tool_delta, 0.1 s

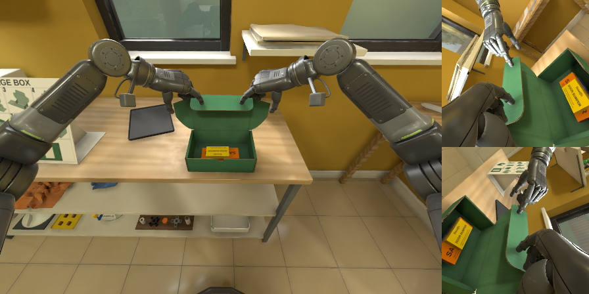R 113 265 464, -12 91 41, -96 -21 17, 58, tips 15 -5 124, 14 94 126, 6 43 74, -10 40 66, -22 39 60. L -108 266 464, 12 91 40, -96 21 -18, 59, tips 15 5 125, 15 -95 125, 6 -44 75, -10 -40 66, -21 -39 59. Base. Head 0 35. Camera 1276, 0 69 72, 100 0 0

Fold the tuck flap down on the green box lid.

R485502498505490466501t500500500i500500500m500500500r500500500l500500500 L485498497495490534501t500500500i500498500m500500500r500499500l500500500 B500500500
